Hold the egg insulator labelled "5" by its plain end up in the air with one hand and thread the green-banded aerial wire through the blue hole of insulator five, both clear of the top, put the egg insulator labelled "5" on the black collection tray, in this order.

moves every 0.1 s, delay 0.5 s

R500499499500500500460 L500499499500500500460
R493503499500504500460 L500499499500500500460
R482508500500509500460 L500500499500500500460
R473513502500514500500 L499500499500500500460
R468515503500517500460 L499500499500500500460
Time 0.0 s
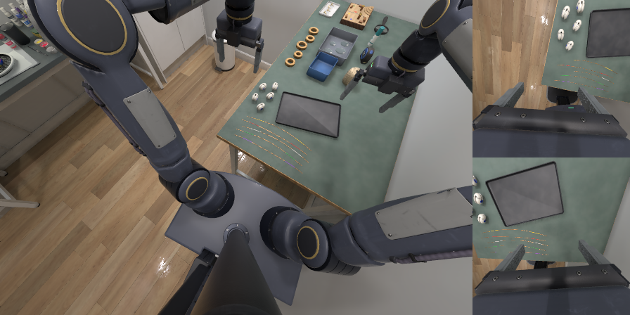C569 R599600335500600500590500457110e586533258 L502591367500600500591500458110e452529307

R466517503500518500460 L499499499500500500467
R464518502501518500460
R465518502501518500460
R466517502500518500471
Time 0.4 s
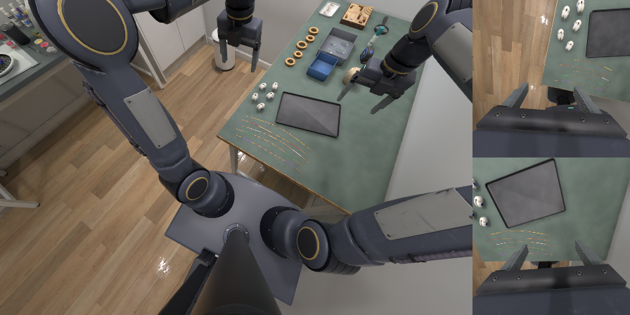C569 R592603335500600499585500447082e584532258 L502592367500600500591500458077e452529307

R466517502500518500500
R465518502500518501500
R466518502501518501500
R466518502500519500500
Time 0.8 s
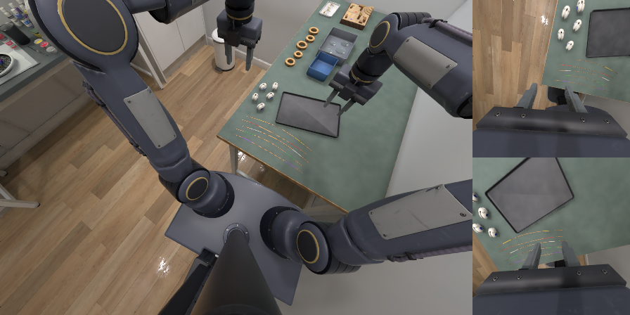C569 R578611337500600500568500426027e580532261 L502591367500600500591500458044e452529307

R466518502500519500500
R466518503500518500500
R467519502501518500500
R467520502501519500500
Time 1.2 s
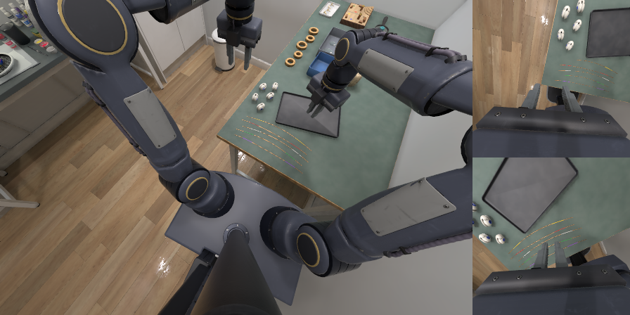C569 R563619338500600500546500411013e574532265 L502591367500600500591500458044e452529307

R467519502500518501500
R467519502500518501500
R469520502501518500500
R468521502501518500500
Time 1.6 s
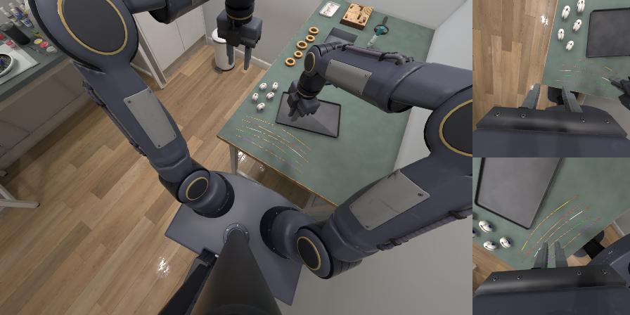C569 R549627339500600500520500402013e566533272 L502591367500600500591500458044e452529307

R469522502500518500500
R470523502500518500500
R476522502501516500500
R483520501501513500500
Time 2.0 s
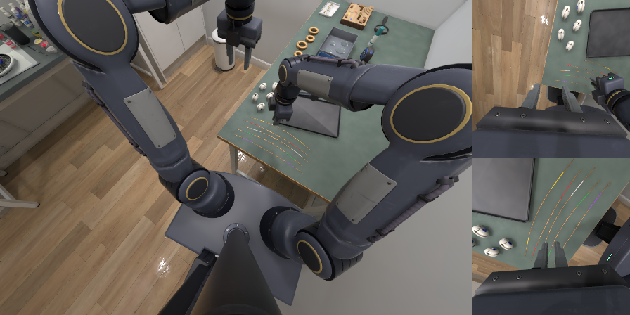C569 R535636341500600500493500400013e557535278 L502591367500600500591500458044e452529307

R490514499500509501500
R497506499
hold
hold
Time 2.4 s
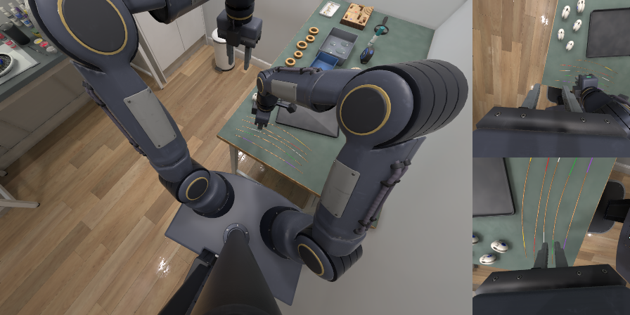C569 R523646342501600500468500405013e545540283 L502591367500600500591500458044e452529307

hold
hold
hold
R500498498 L501499497
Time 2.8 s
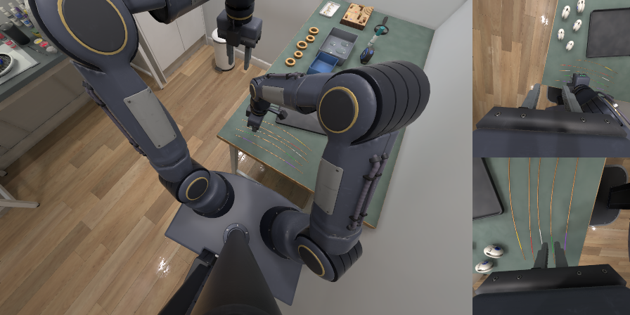C569 R520650342500600500460500408013e543542285 L502591367500600500591500458044e452529307

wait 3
R501516498500501500500
R500530498
R500531499 L500499499
R500520500
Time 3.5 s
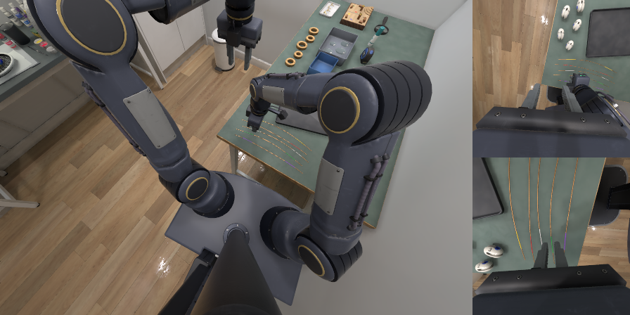C569 R520649342500600500460500408013e543541285 L502591367500600500591500458044e452529307

R501512499
R501507499
hold
hold
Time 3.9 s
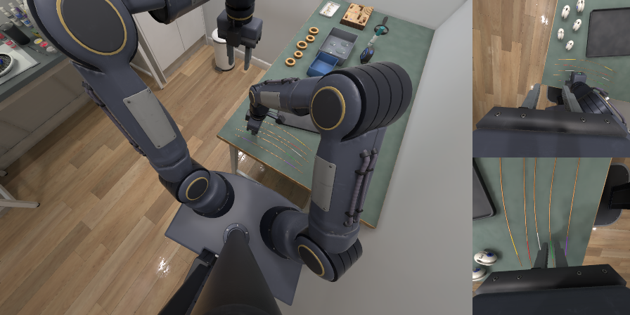C569 R520659342500600499460499409013e541545289 L502591367500600500591500458044e452529307

hold
R500500498
R500501499
hold
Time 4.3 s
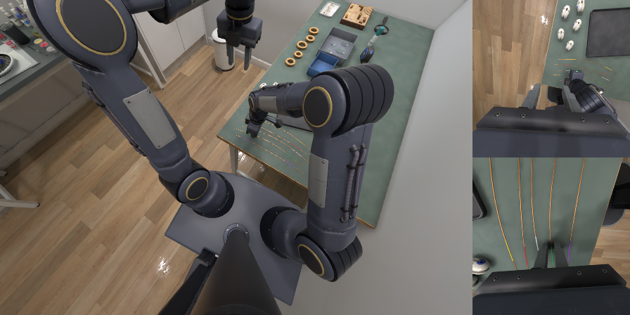C569 R520663342500600500460500409013e540547291 L502591367500600500591500458044e452529306

hold
R500500499501500500497
hold
R500500499500500500500
hold
R501500499500500500497
hold
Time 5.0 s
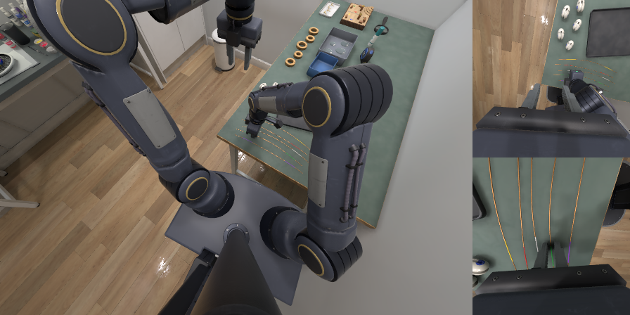C569 R520663342500600500460500409012e540547291 L502591367500600500591500458044e452529307

R501500499500500500497
hold
hold
hold
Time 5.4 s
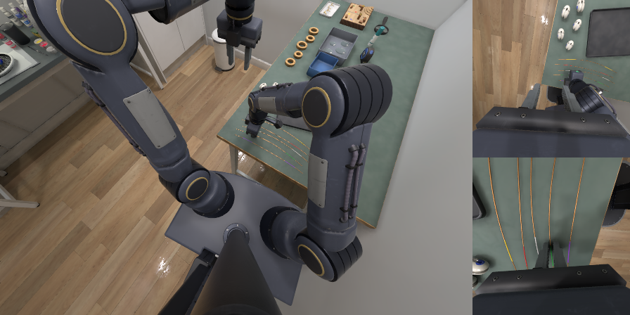C569 R520663342500600500460500409003e540547291 L502591367500600500591500458044e452529307

R501491499501500500500
R502474499e509487488
R504457501505499499500 L505503502500501500500
R509451503512497498500 L514511508500504500500
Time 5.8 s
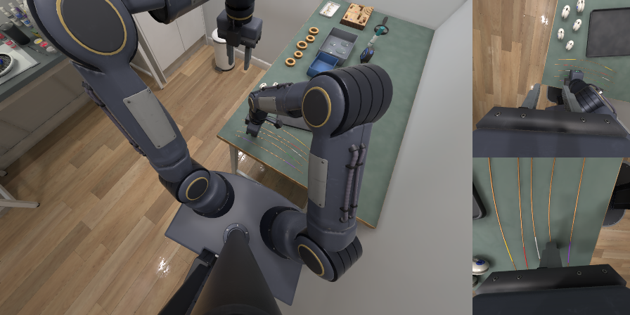C569 R520663342500600500460500409000e540547291 L502591367500600500591500458044e452529307

R514449505518495497500 L521520514500506500500
R520449507520494497500 L526525517501507500500
R526453508519494497500 L528527518501508500500
R532457508518495497500 L528527519501508500500
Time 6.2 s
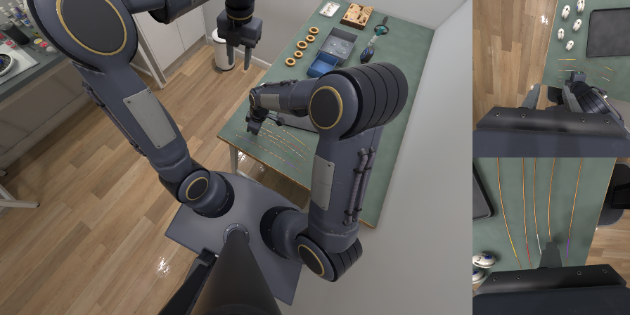C569 R521653342501600503460503408000e542542286 L502592367500600500590500457044e452529307

R538462508519495497500 L528528519500508500500
R541467509519495497500 L527528518500508500500
R545473509519495497500 L526528518501508500500
R548477510519495497500 L526528519501509499500
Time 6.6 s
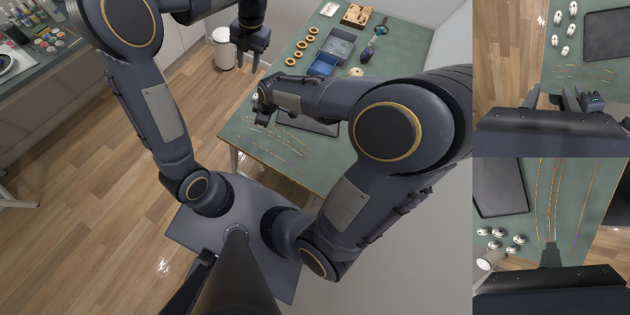C569 R529633345503596529468529410000e548530268 L512602375500600500586500448044e461533316

R549481510519495497500 L526528518500508499500
R550484510519495497500 L525530518500508500500
R551487509519495497500 L525531518501508500500
R551489509519495496500 L524531517501508500500
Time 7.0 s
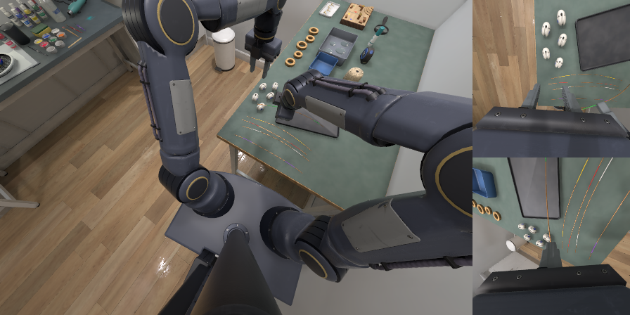C569 R546618350504583555476554419000e557525253 L524614383500600500579500439044e472540327

R550490509519495496500e523506505 L523531516501508500500
R550491509519495497500e522507512 L522532515501508500500
R546493508518495498500e519508517 L518532513500508499500
R538495506515495498500 L512528509500506499500
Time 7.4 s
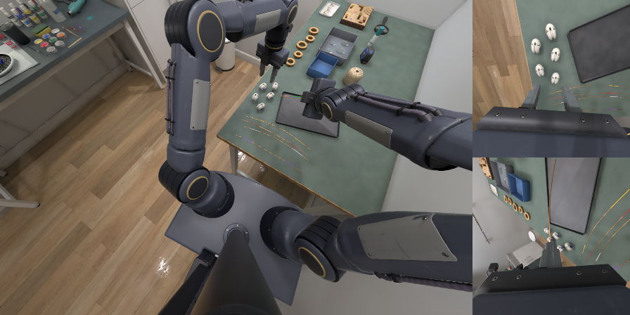C569 R568612354501565576485575436000e567525247 L535627391500600500571500429044e482551336

R524496503510497498500 L506519505501504500500
R510497501505499499500 L502508501
hold
hold
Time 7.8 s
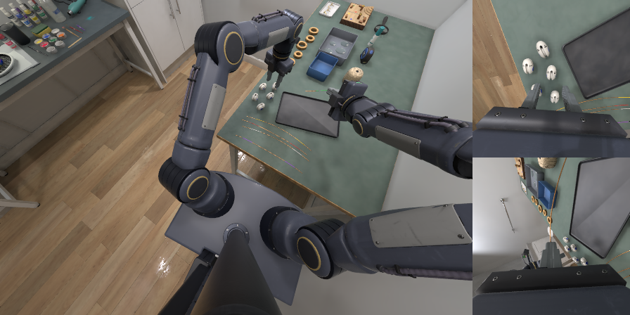C569 R589608358498542591493590457000e576528251 L544641398500600500562500421044e491564343

hold
hold
hold
R499499500 L499499500
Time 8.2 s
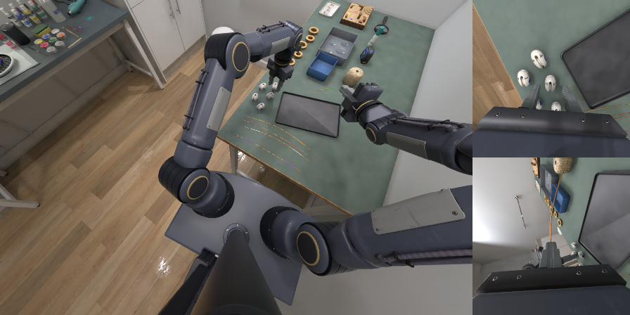C569 R595607359496534594495594466000e579529254 L546646399500600500559500419044e493567344

R498499500
L498499500
hold
L499499499
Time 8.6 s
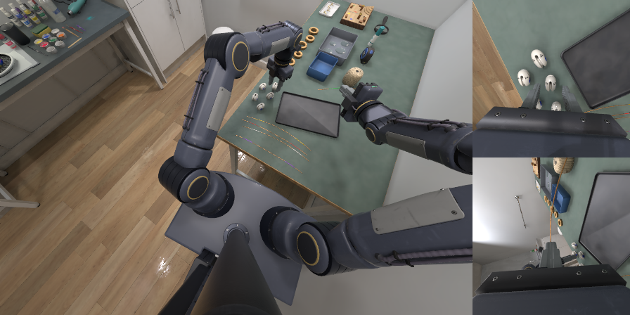C569 R595608359496534594495594466000e579529254 L546646399500600500559501419044e493567344

hold
hold
hold
hold
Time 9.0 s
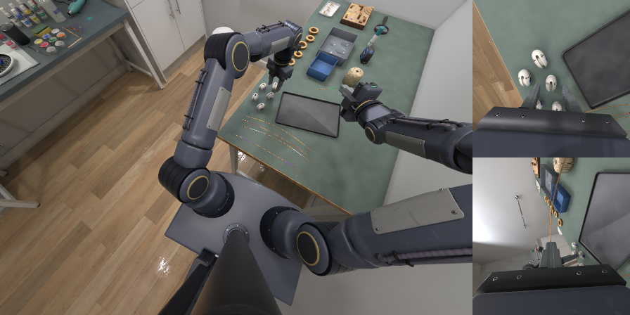C569 R595607359496534594495594466000e579529254 L545646400500600500559501419044e493567344

hold
hold
hold
hold
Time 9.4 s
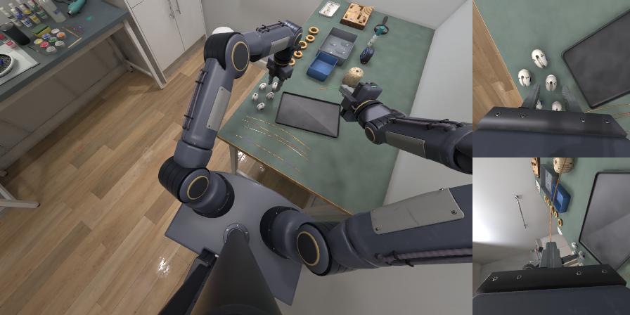C569 R595607359496534594495594466000e579529254 L545646399500600500559501419044e493567344

hold
hold
hold
hold
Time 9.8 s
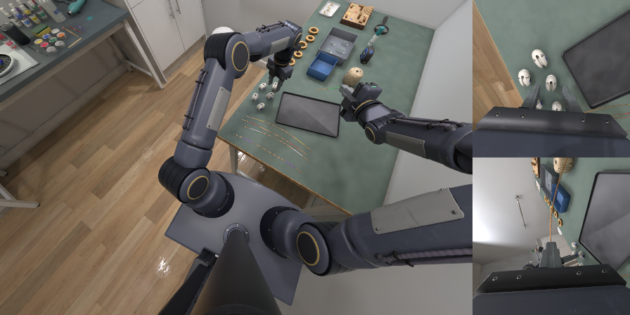C569 R595607359496534594495594466000e579529254 L545646399500600500559501419044e493567344

L501515501500495500500
L502530502500491500500
L501533501500493500500
L500524500
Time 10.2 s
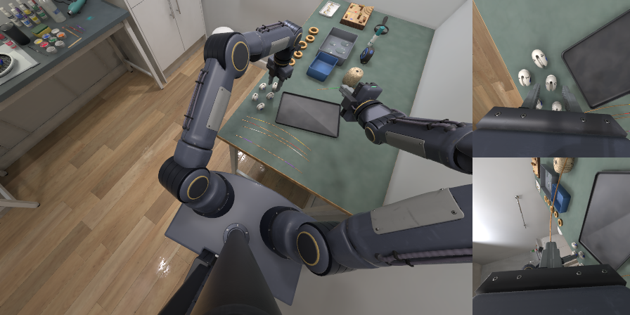C569 R595607359496534594495594466000e579529254 L545646399500600500559501419044e493567344

L499517499
L499511499
L499505499
hold
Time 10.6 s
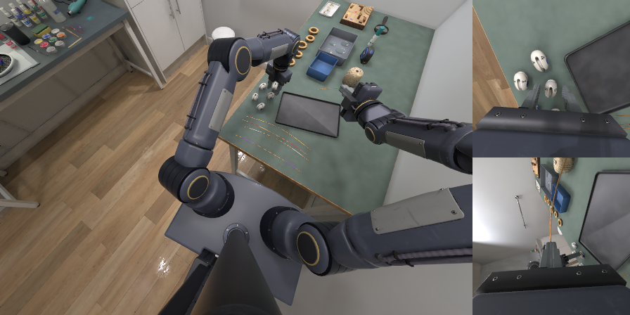C569 R595608359496534594495594466000e579529254 L546656400499600500566500425044e495572346

hold
hold
hold
hold
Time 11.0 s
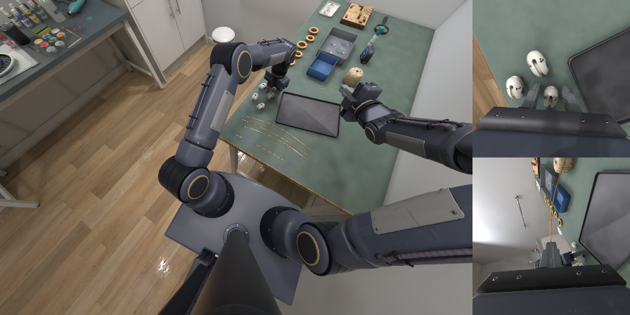C569 R595607359496534594495594466000e579529254 L546662400499600500566500425044e496574347

hold
hold
hold
hold
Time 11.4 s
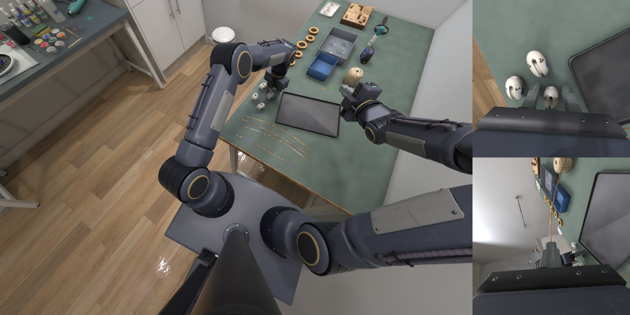C569 R595607359496534594495594466000e579529254 L546662400500600500566501425044e496574347

hold
hold
hold
hold
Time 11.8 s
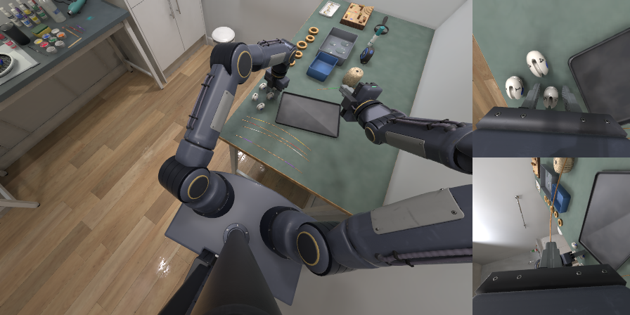C569 R595607359496534594495594466000e579529254 L546662400500600500566501425044e496574347

L500499499500500499460
L500499499500500499460
L499499499500500500460
L499499499500500500464
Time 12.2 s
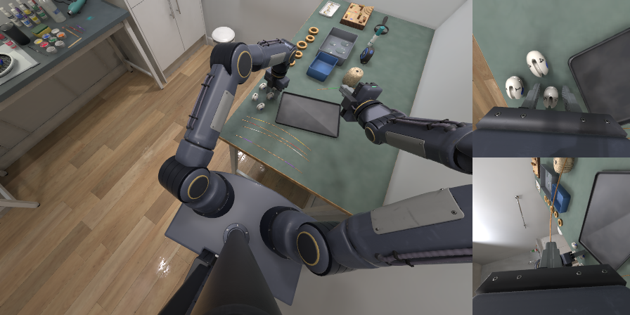C569 R595607359496534594495594466000e579529254 L546662400500600500566501425044e496574347

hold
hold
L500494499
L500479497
